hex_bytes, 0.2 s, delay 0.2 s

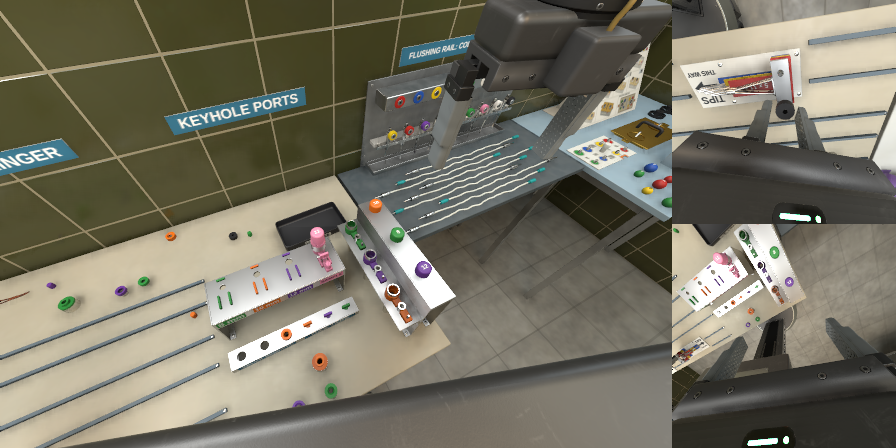R 164 168 228, 0 100 0, 99 0 14, 110. L -579 585 -123, 0 100 0, -100 0 -8, 34. Base. Camera 691, 0 79 61, 100 0 0

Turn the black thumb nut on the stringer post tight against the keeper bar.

8008008008008008000008017FB8038128102E9B1B800800800
